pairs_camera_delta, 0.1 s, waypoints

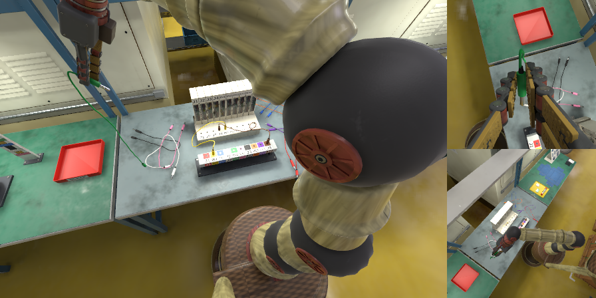R -336 -181 451, -53 43 73, 0 -86 51, 12. Base. Camera 924, 0 -52 -86

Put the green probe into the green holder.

position x=+10 y=+26 z=-16 rotation rx=+0.0 ry=-1.5 rz=-4.6 grip=-5 | base forward=+0 left=+0 turn_left=+0.0
